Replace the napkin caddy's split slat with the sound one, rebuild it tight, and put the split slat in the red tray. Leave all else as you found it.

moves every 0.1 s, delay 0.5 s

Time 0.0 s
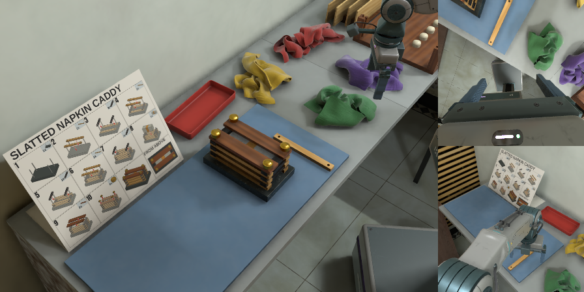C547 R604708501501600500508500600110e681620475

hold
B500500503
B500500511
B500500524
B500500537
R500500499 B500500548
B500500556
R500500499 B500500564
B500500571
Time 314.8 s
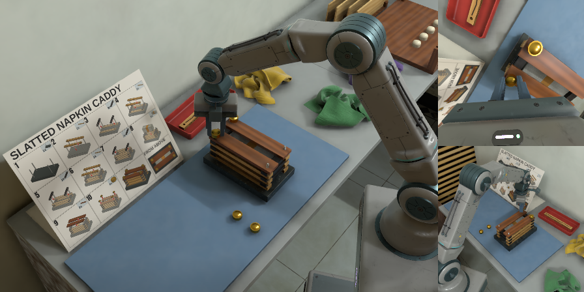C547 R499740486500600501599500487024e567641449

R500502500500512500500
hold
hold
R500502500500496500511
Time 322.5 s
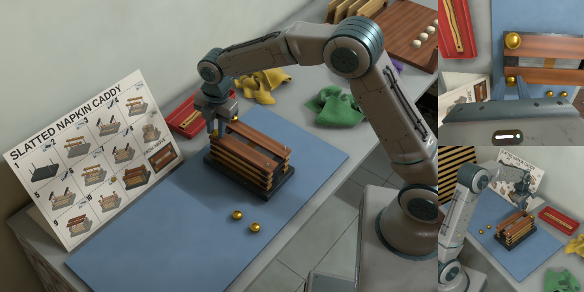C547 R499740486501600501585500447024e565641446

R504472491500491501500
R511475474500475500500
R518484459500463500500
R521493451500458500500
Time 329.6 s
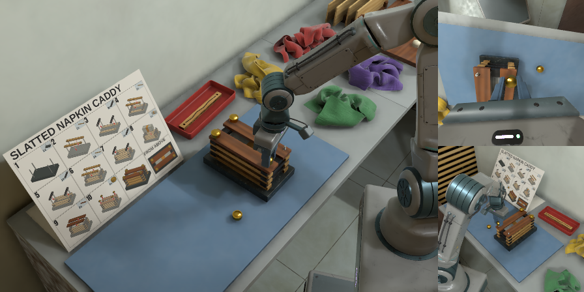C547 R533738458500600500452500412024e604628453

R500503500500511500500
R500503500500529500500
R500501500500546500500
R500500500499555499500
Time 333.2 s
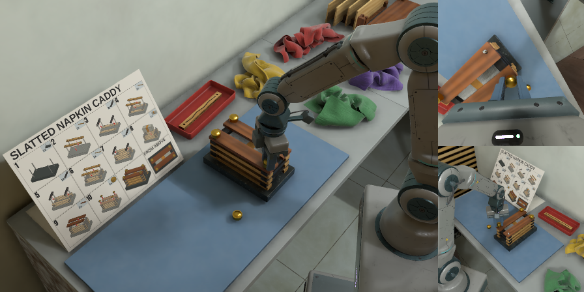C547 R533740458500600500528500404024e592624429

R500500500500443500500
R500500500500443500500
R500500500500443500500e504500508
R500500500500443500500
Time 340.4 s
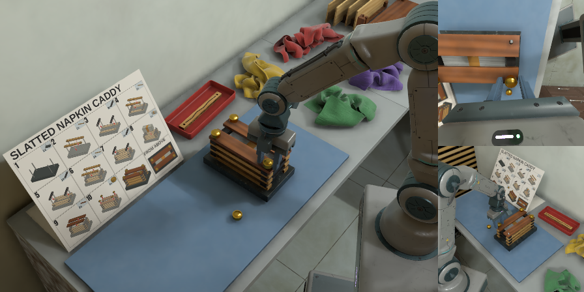C547 R533740458500600500589500454035e593624431

R500499500500443500500
R500500500501443501500
R500500500501444501500
R500500500501443500500
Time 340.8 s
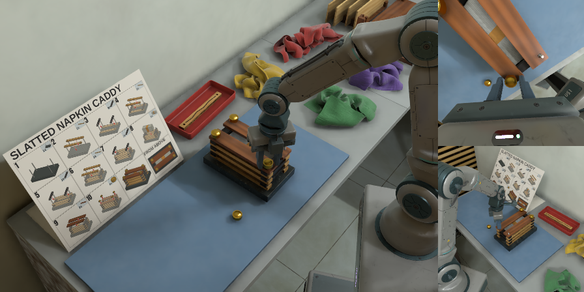C547 R533740458500600500594500535035e594624434

R500500500500443500500e503502510
R500500500500443500500
R501500500501443500500
R500500500501443500500
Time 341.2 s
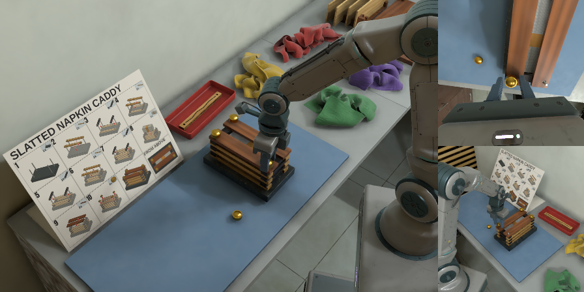C547 R533740458500600500537500593035e595624436

R500500500501444500500
R500500500500444501500
R500500500500443501500e506503514
R500500500501443500500
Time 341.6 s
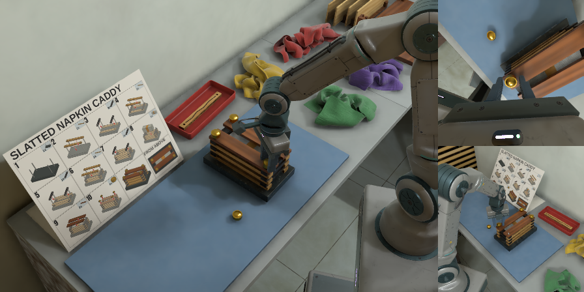C547 R533740458500600500456500590035e596625439

R500499500501443500500
R500499499500443500500
R500500500500444501500
R500500501500447501500
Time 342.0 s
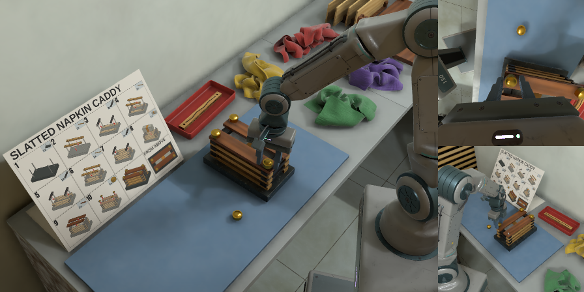C547 R533740458500600500402500518035e599625444

R500500500501466500500
hold
R500500499500498500500
hold
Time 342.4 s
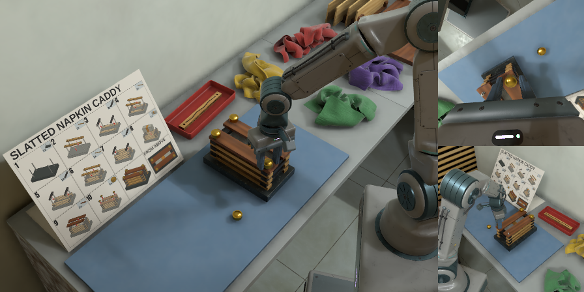C547 R533740458501600500415500447035e600627448

hold
R500500500500505500465
R500500500500512500500
R500500500500529500500
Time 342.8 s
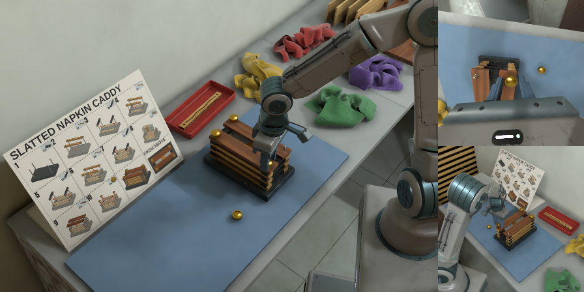C547 R533740458500600500452501412035e602628453

R500500500499546500500
R500500500499555500500
R500501500499557500500
R500501500499557499500
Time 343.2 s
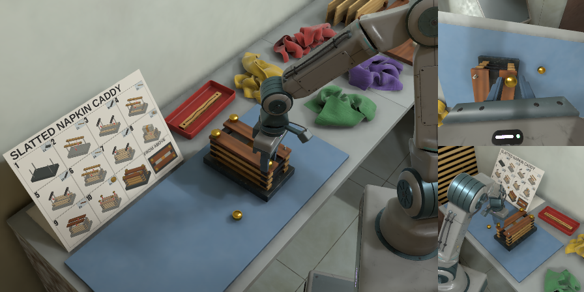C547 R533740458500600500448500415025e602628452

R500501500499556499500
R500501500500556499500e496498492
R500501500500557499500
R500501500499557500500
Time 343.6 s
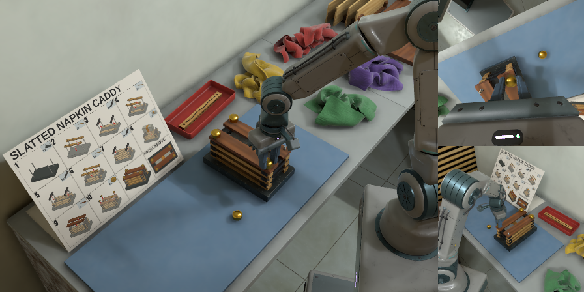C547 R533740458500600500410500456024e600626447

R500501500499557500500
R500501500499557500500
R500501500499557499500
R500501500499557500500
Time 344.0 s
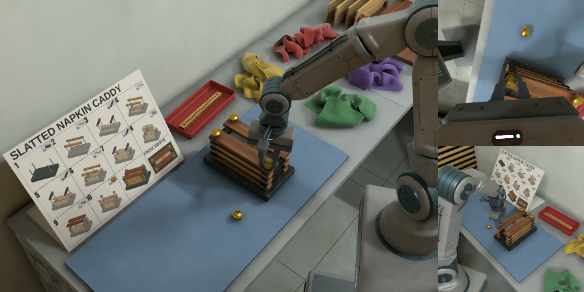C547 R533740458500600500411500546024e597625441

R500501500499557500500
R500501500499557500500
R500501500498557500500
R500501500498557500500
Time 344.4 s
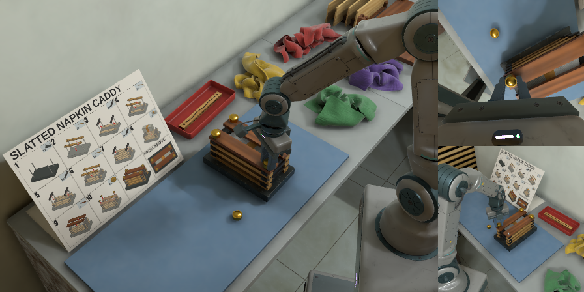C547 R533740458499600501464499593024e596624438

R500501500499557500500e499500499
R500501500499557500500
R500501500499557500500
R500501500500557500500
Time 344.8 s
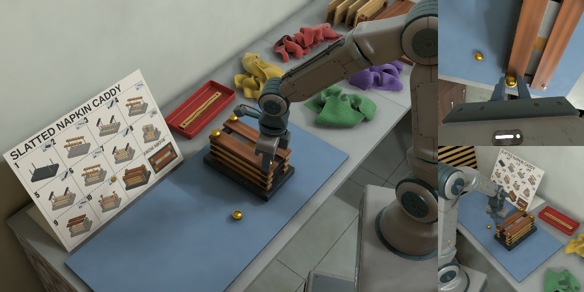C547 R533740458500600501555499584024e594624434

R500501500500557500500
R500501500499557500500
R500501500499557500500
R500501501500557500500
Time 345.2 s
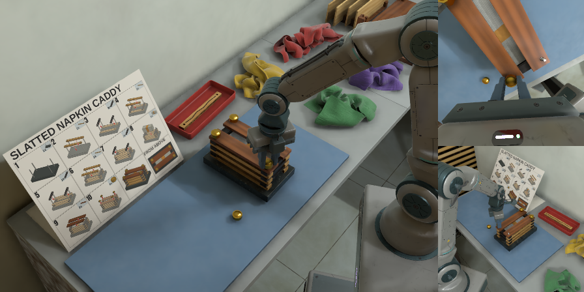C547 R533740458500600500599500516024e593624433

R500501501500553500500
R500501501500533500500
R500501501500512500500
R500501501500502500500
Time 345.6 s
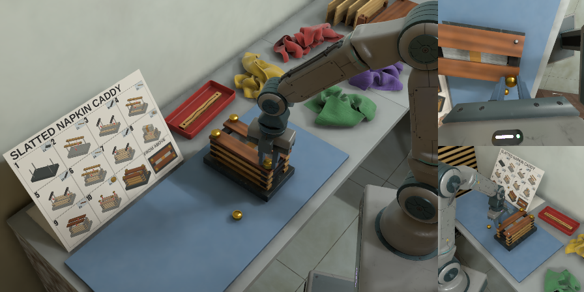C547 R533740458500600500584500446024e593624431

hold
R500501501500499500511
R500501501500496500500
R500501500500489500500
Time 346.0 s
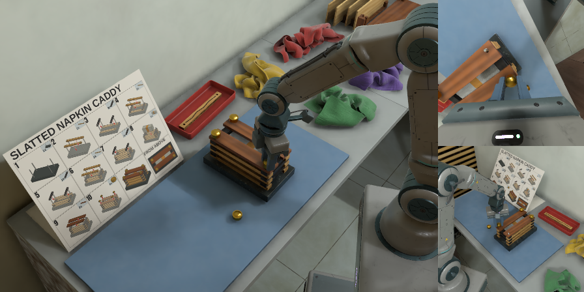C547 R533740458500600500530500404024e592624429

R500500500500471500500
R500500500500453500500
R500500500500445500500
R500500500500443500500e504500508
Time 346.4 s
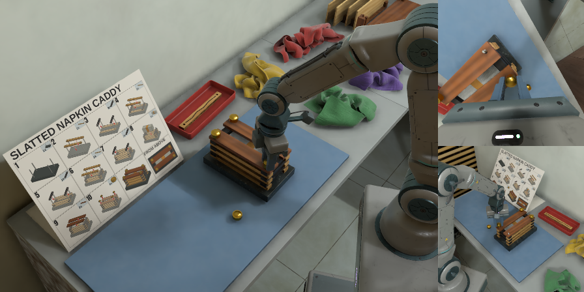C547 R533740458500600500528500404030e592624429

R500500500500443500500
R500500501500443500500
R499500500500443500500
R500500500501443501500
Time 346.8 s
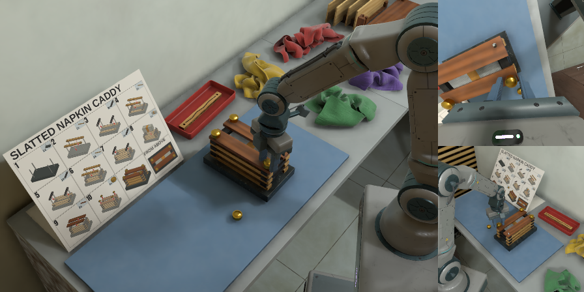C547 R533741458500600500563500422035e592624430

R500500500501443501500
R500499500500443500500
R500500500500443500500
R500500500501443500500
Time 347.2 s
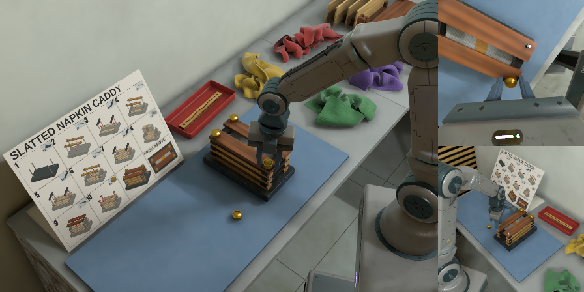C547 R533741458500600500600500494035e593624433

R500500499501443500500
R500500499501443500500
R500500500500444500500e504501510
R500500500500444500500
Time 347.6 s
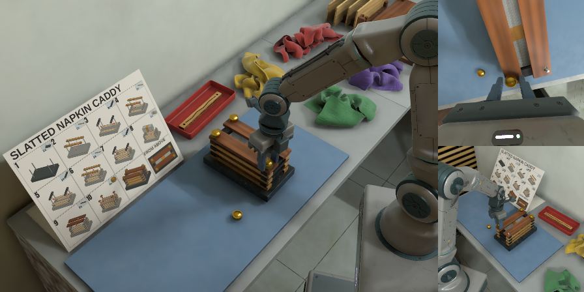C547 R533740458500600500571500570035e594624434

R500500501500443500500
R500500500501443500500
R500499500501443501500
R501500500500443501500
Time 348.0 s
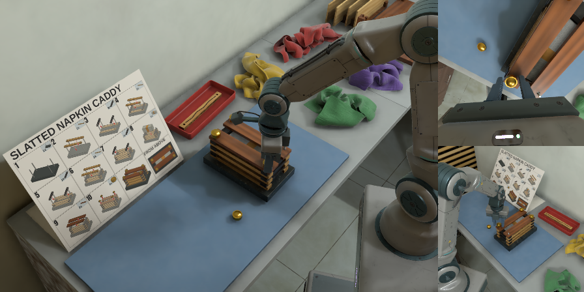C547 R533741458500600500496500600035e595624436

R501500500500443500500
R500500500501443500500
R499499500501444501500e507504515
R500500500500444501500
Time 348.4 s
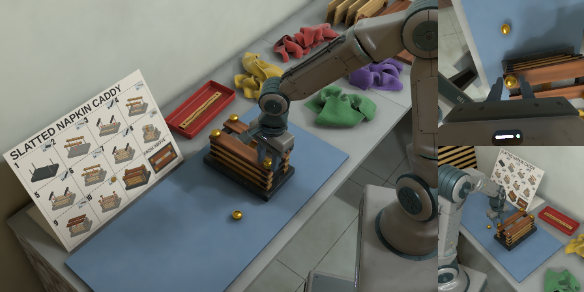C547 R533741458500600500423500564035e597625441

R500500500500443500500
R500500500501447500500
R500500500501466501500
hold
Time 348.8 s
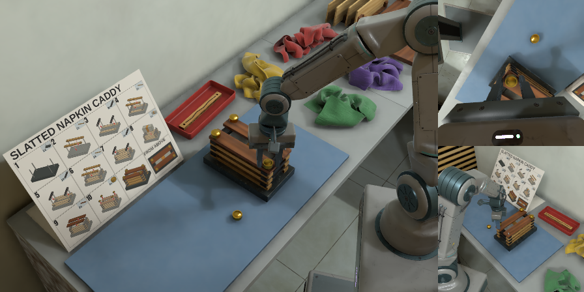C547 R533741458500600500401500486035e599626445

hold
hold
R500500499500504500465
R500500500499511500500
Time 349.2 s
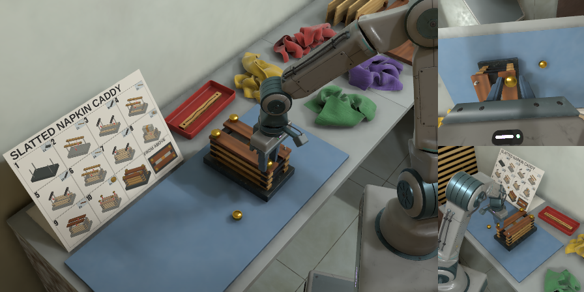C547 R533741458500600500448500415035e602628453

R500500500499529499500
R500500500499546499500
R500500500500555500500
R500500500500557500500
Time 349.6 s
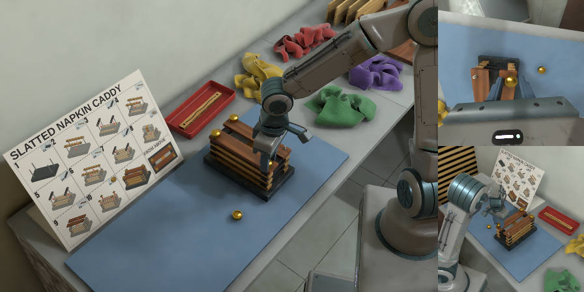C547 R533741458500600500451500413035e602628453

R500500500499557500500
R500500500499557500500
R500500500499557499500
R500501500499557499500
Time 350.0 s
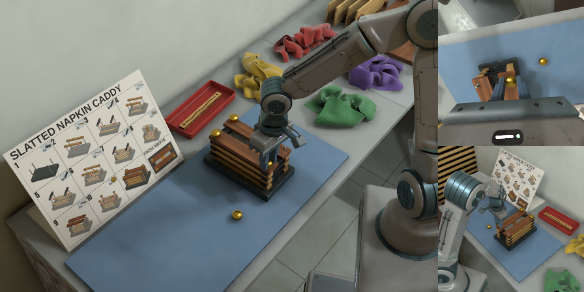C547 R533741458500600500422500438024e600627449

R500501500499557499500
R500501500499557499500e497499495
R500501500499557500500
R500501500499557500500
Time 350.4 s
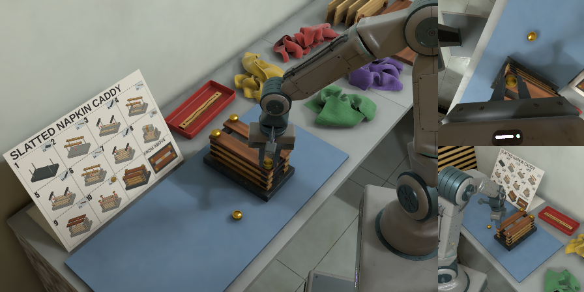C547 R533741458500600500404500527024e597625441

R500501500499557500500
R500501500499557500500
R500501500498557500500
R500501500498557500500
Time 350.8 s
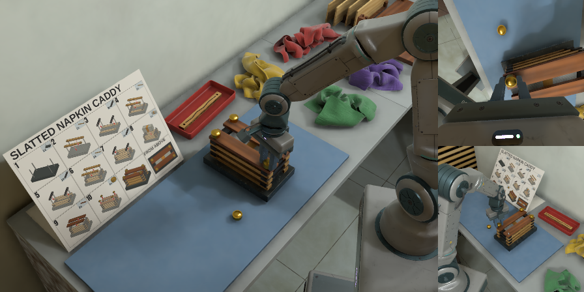C547 R533741458500600500455499589024e596624438

R500501500499557500500
R500501500499557500500
R500501500499556500500e499500499
R500501500499557500500
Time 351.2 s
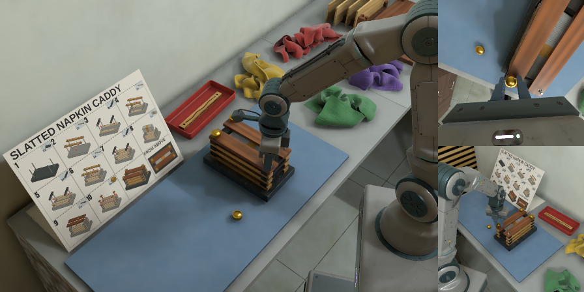C547 R533740458500600501526499596024e595624435

R500501500499557500500
R500501500499557500500
R500501500499557501500
R500501500499557501500
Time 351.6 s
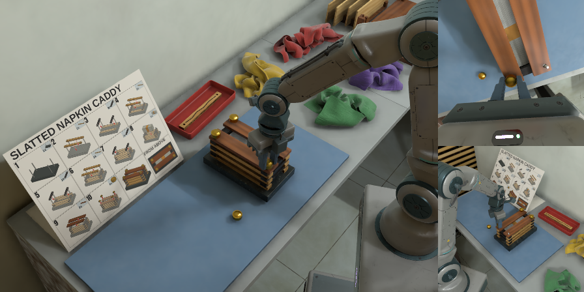C547 R533741458500600501589499545024e593624433

R500501500499557500500
R500501501500553500500
R500501501500534500500
hold
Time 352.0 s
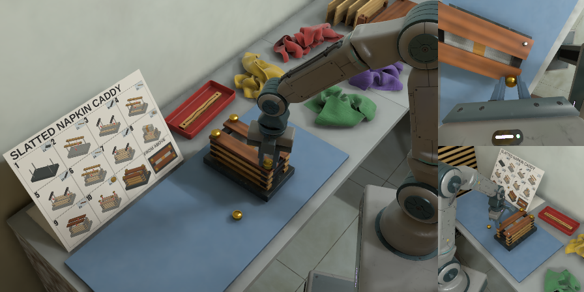C547 R533741458500600500589500455024e592624431

hold
hold
R500501501500496500511
R500501501500489500500
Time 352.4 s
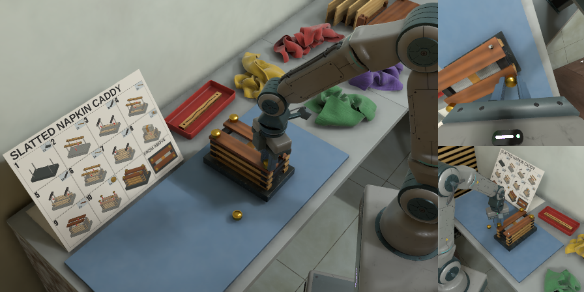C547 R533741458500600500538500408024e592624429

R500501500500471500500
R500500500500453500500
R500500500500444500500
R500500500500443500500
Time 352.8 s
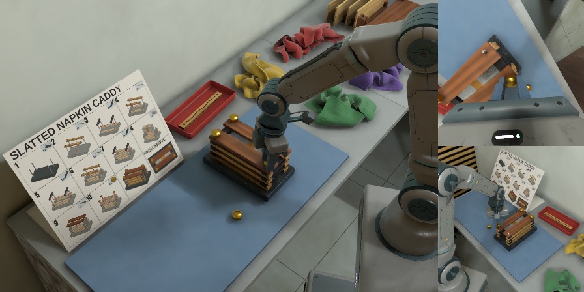C547 R533741458500600500528500404027e592624429

R500500500500443500500e504500507
R500499500501443500500
R500499500501443500500
R500500499500443500500
